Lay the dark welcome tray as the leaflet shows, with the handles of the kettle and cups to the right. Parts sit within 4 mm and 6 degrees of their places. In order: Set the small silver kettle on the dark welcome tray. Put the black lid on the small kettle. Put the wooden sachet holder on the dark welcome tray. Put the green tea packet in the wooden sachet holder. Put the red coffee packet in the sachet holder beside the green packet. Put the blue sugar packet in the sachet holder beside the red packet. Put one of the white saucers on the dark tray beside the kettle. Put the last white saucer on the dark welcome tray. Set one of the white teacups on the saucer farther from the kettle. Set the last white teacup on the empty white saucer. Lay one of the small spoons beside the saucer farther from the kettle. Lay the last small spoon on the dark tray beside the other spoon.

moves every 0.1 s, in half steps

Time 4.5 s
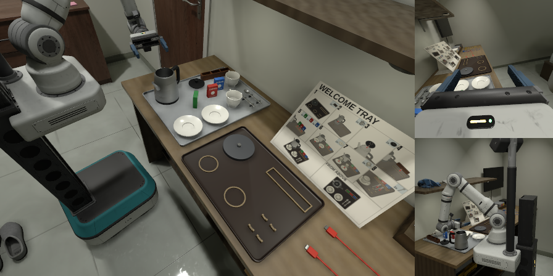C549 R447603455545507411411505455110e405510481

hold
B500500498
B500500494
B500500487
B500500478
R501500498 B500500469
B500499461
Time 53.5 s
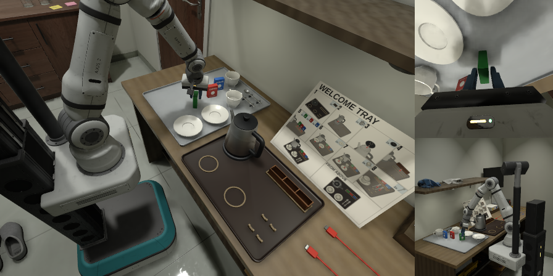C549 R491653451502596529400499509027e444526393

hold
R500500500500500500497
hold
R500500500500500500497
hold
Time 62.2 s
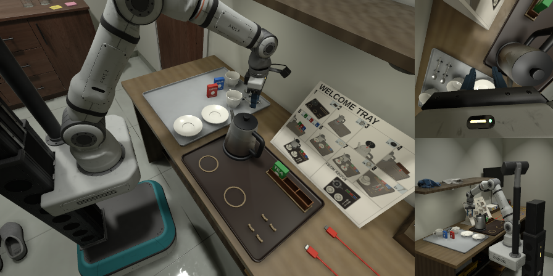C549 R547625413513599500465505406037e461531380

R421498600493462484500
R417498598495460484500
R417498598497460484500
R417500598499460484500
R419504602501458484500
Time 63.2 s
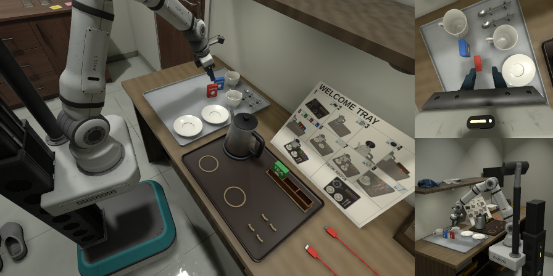C549 R507634465533593514535501406037e438525396

R492554536496492504500
R503542518496498504500
R504522506
hold
R500500498
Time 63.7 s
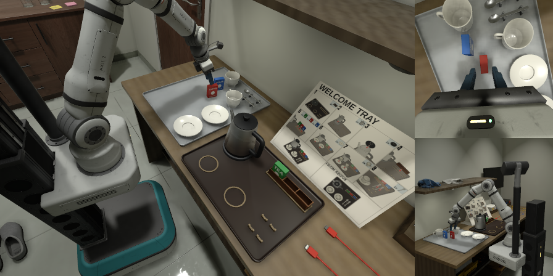C549 R507642469531594512537500407037e442529403

hold
R500502500
R504516502500498500500
R510530504
R516540505
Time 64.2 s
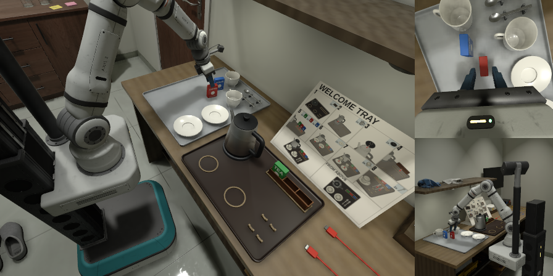C549 R509646469531594512537500407037e444531405

R516540507502500500500
R512534505
R508526504
R504514502
R502504500
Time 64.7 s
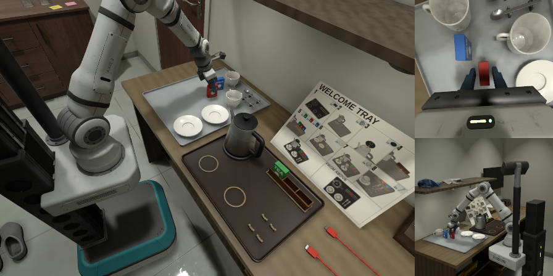C549 R511654470531594513537501407037e449535409

hold
R500498500500500500497
hold
hold
R500498500500500500497
hold
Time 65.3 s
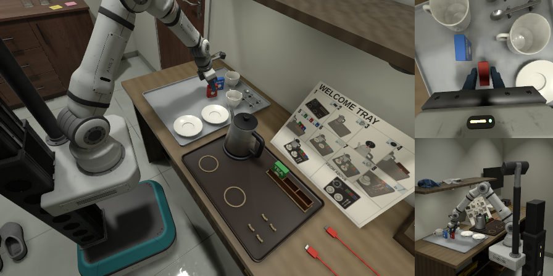C549 R511653470531594513537501407031e449535409

R500500500500500500497
hold
R500500498500500500497
hold
R500498500500500500497
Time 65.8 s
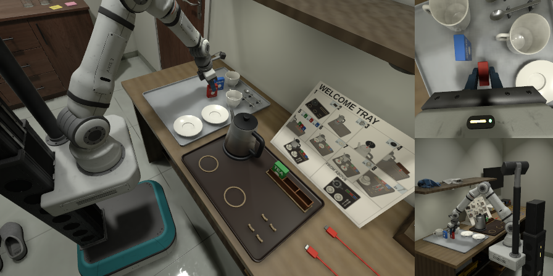C549 R511653470531594513537501407025e449535409

hold
R500500500500500500497
hold
hold
hold
hold
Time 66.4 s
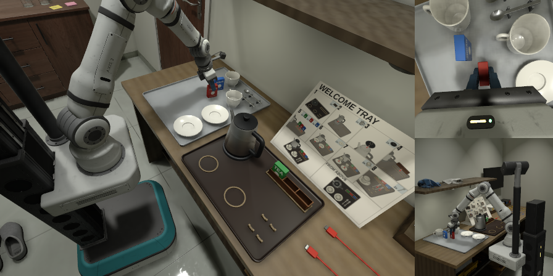C549 R511653470531594513537501407021e449535409

R500480498
R504456492
R519434471500504500500
R536426448500510500500
R551428428500520500500
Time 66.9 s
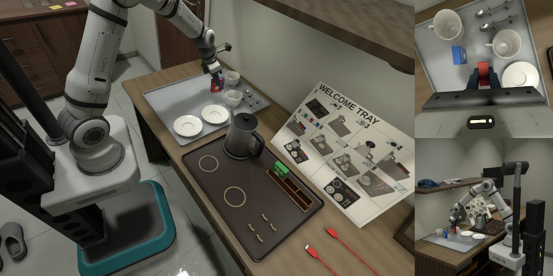C549 R517639462531594512532501405021e446530401

R560436411500528500500
R567448401498534500500
R569460397498536500500
R571468394500538498500
R571474393500538498500
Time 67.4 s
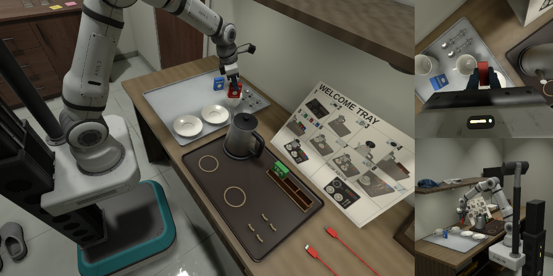C549 R536627435534594501500501400021e448526389

R569478391498536500500
R569482391498536500500
R567482389498538500500
R565480389498538498500
R561480387500536498500
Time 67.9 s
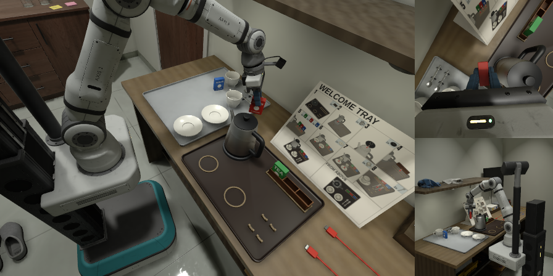C549 R552622408532594490469500405021e455527381

R557482385500536500500
R554484381498538500500
R550486381498538498500
R546490380500536498500
R544492378500536500500
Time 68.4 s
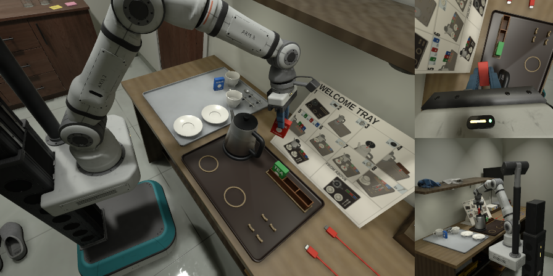C549 R568618372526594479436501423021e464531371

R542504378498536500500
R538516382498536500500
R535534392498528500500
R532550406500520498500
R521558433500512498500
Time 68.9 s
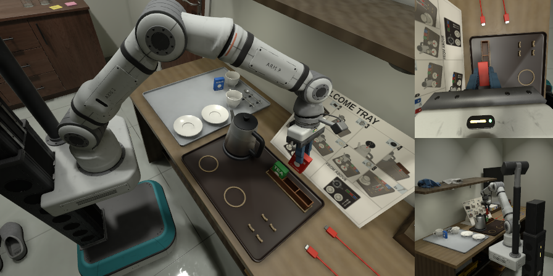C549 R578627343519594473418500443021e477540361

R512558461498506500500
R505558484498502500500
R502556496
R500544500
R498530502
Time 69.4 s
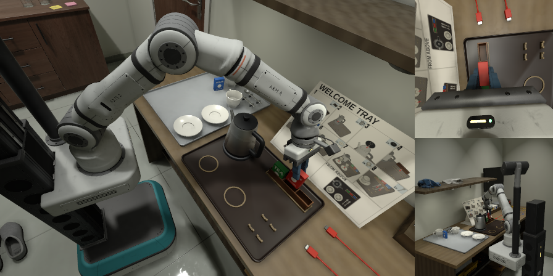C549 R579641340519594472417500444021e483546359

R498516500
hold
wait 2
R500502502
R500506502
R500510500
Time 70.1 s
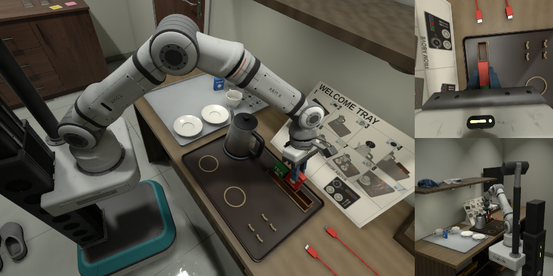C549 R579643340519594472417500444021e483547359

R500510500
R500510500502500500500
R500512500
R500512500
R500510500
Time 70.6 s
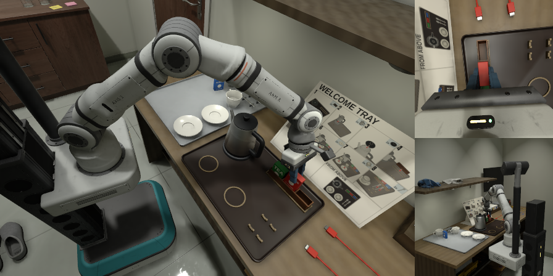C549 R579646340519594473417500444021e484548359

R500508500
R500510500
R500510500
R500510500
R498510500
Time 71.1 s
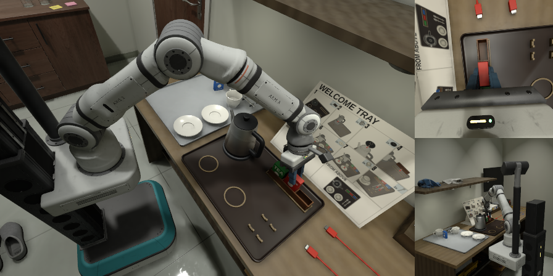C549 R579649340519594473417500444021e485549359

R498512500
R500512500
R500510500
R500508500
R500508500
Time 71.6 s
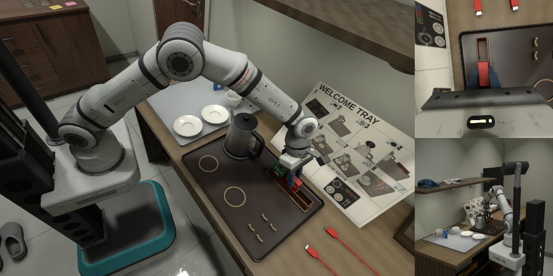C549 R579652340519594473417500444021e486550359

hold
R500500500
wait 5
R500500500500500500516
hold
hold
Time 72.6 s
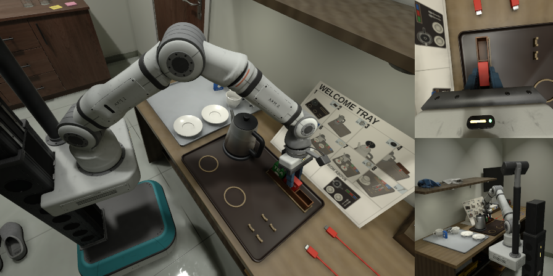C549 R579652340519594473417500444030e486551359

hold
hold
hold
R496482504
R493462512
R487446529500500496500
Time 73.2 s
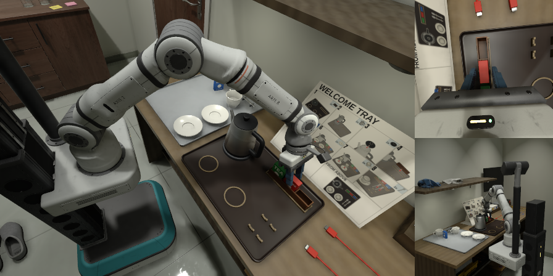C549 R578648341519594473417500444037e484548359

R482442547502500494500
R477438571506506490500
R472438589509516486500
R469442602515530481500
R465448608519538479500
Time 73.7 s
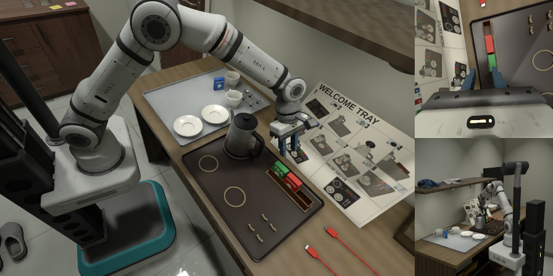C549 R572632362527593476412514455037e472537367

R461454610523542481500
R457458610525544481500
R455464610527542483500
R451470612529542485500
R447480613529542489500
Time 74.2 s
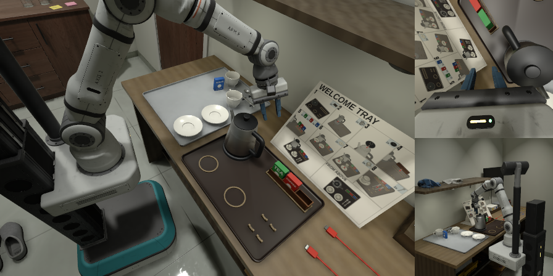C549 R561622389535592484406534493037e457528376

R443486613528540491500
R441492611528540493500
R439498611530540495500
R439502611530540497500
R437506611530538499500
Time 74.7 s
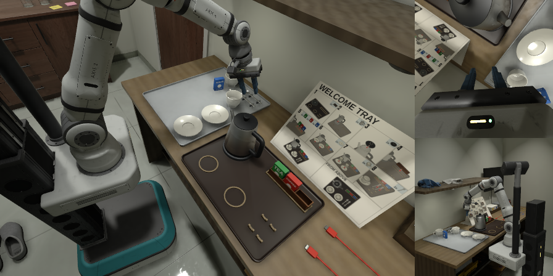C549 R545619419538592494415537538037e448524383

R437508611530538501500
R439510609530540501500
R441512611530540503500
R441514613530540505500
R445518613530540505500
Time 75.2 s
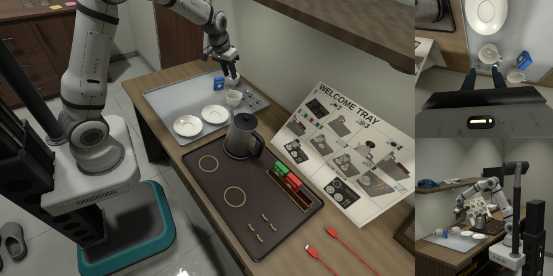C549 R528622450537593505437521574037e443525392

R449524611528540507500
R455538606524536509500
R465550598518528509500
R480556579510518508500
R493558556504510506500
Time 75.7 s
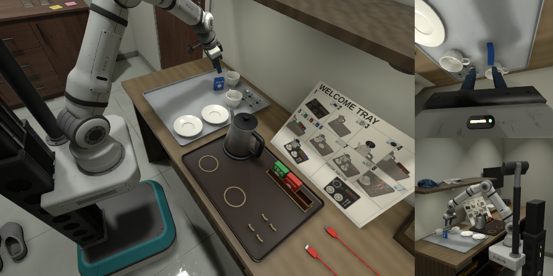C549 R516632478534593512463501593037e445533407

R502550532500504504500
R505538514498502504500
R504520504
hold
R500500500
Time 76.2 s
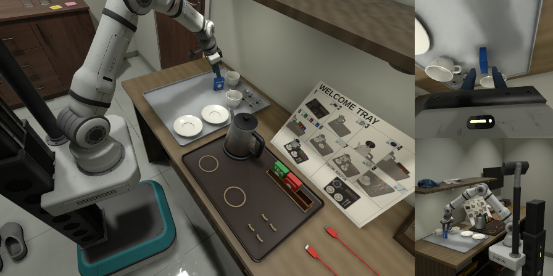C549 R516642484531594511467500594037e449538413

hold
R502502500
R506514502
R510530504
R514540505
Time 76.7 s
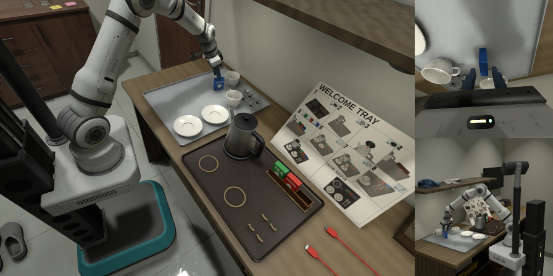C549 R518647485531594511467500594037e451540415

R516540505
R512534503
R508526502
R504512502
hold
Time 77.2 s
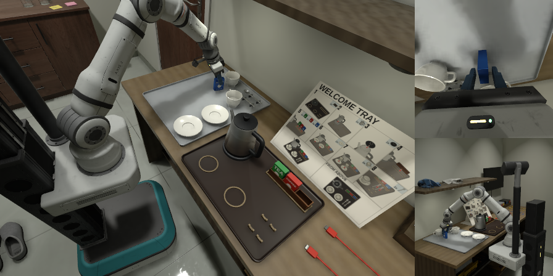C549 R520653486531594511467500594037e454545418

hold
R500500498502500500497
hold
R500500500500500500497
hold
R500500500500500500497
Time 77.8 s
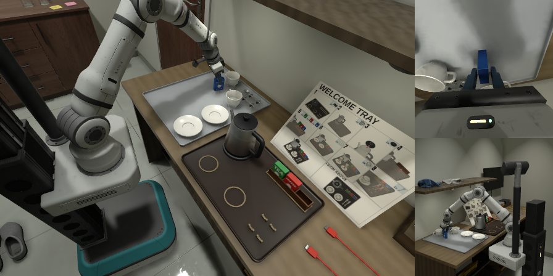C549 R520654486531594512467499594031e454545418

hold
R500498500500500500497
hold
R498500500500500500497
hold
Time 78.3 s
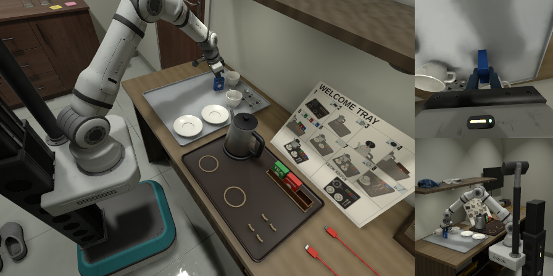C549 R520654486531594512467499594022e454544418

R500500500500500500497
hold
hold
R500498498
hold
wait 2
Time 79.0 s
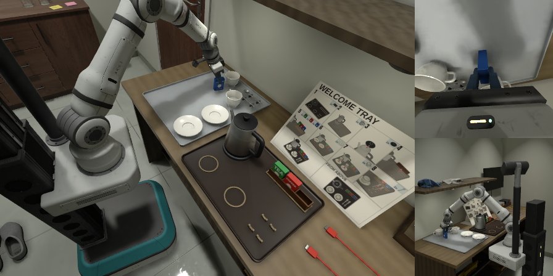C549 R520653485531594512467499594020e454544418

R500480498
R504456492
R513434469500504500500
R521428443500508500500
R530430416500514500500
